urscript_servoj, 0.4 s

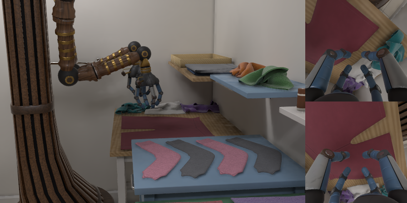R joints 70 -19 -74 116 -20 -104 -102, 506 -118 880, 10 -1 -99, -14 99 -3, 61, tips 0 -40 179, 40 0 179, 0 40 179, -40 0 179. L joints -64 -4 46 119 2 -109 -3, 514 122 901, 13 -3 -99, -92 37 -13, 50, tips 0 35 179, 34 0 179, 0 -34 179, -35 0 179. Torso joints 507. Camera 46 -1943 1282, 25 95 -20, 97 -26 -1
servoj([1.2299, -0.3294, -1.2968, 2.0307, -0.3437, -1.8138, -1.7802]) # right
rq_move(176) # right
set_thumb([0.000, -0.040, 0.179]) # right
set_index([0.040, 0.000, 0.179]) # right
set_middle([0.000, 0.040, 0.179]) # right
set_ring([-0.040, 0.000, 0.179]) # right
servoj([-1.1114, -0.0618, 0.8055, 2.0750, 0.0336, -1.8984, -0.0570]) # left
rq_move(190) # left
set_thumb([0.000, 0.035, 0.179]) # left
set_index([0.034, 0.000, 0.179]) # left
set_middle([0.000, -0.034, 0.179]) # left
set_ring([-0.035, 0.000, 0.179]) # left
set_torso([0.507])

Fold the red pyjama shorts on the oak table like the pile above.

servoj([1.2292, -0.3295, -1.2948, 2.0285, -0.3431, -1.8112, -1.7804]) # right
servoj([-0.9516, -0.1432, 0.6119, 2.0760, 0.0585, -1.8817, -0.2831]) # left
rq_move(189) # left
set_index([0.035, 0.000, 0.179]) # left
set_middle([0.000, -0.035, 0.179]) # left
set_torso([0.508])
